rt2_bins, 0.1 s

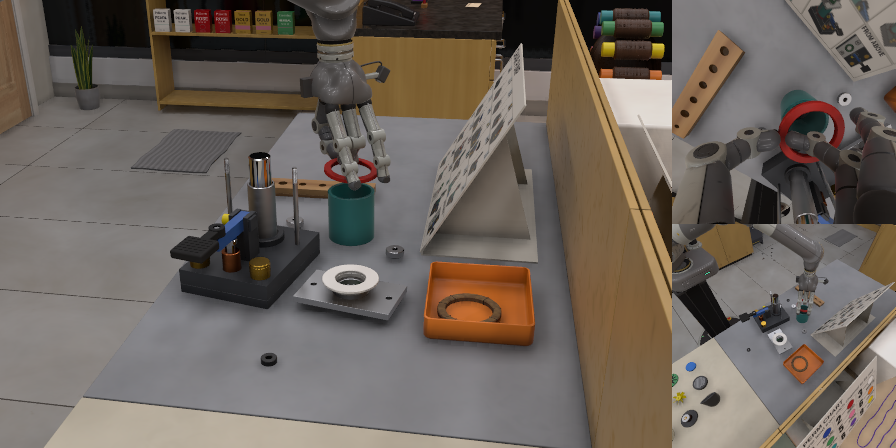R 643 415 129, 3 -4 -100, 58 -82 5, 5, tips 0 -17 158, 30 94 176, 0 12 161, -30 105 172. Base. Camera 812 -893 625, -12 90 -42, 99 13 -2

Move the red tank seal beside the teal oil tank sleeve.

0 128 127 125 126 125 128 255 128 128 128 128 128 128 128 128 128 128 128 128 128 128 128
